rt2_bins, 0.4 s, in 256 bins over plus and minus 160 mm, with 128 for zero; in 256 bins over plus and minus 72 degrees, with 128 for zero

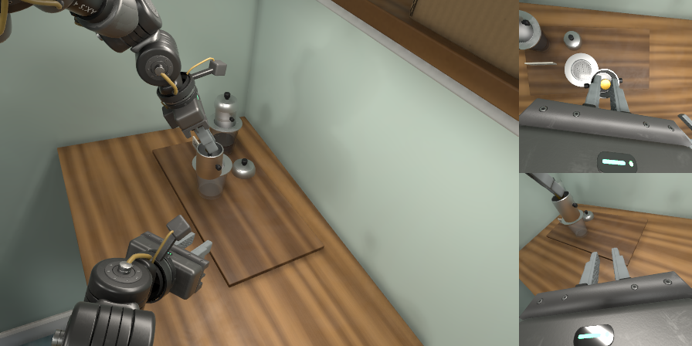R 494 214 160, 28 85 -46, 95 -31 0, 24. L 464 432 208, 43 18 -89, 40 -92 0, 17. Camera 587 -217 710, -2 76 -65, 98 13 13

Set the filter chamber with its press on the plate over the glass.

0 128 128 128 128 128 128 200 118 142 121 128 128 137 235
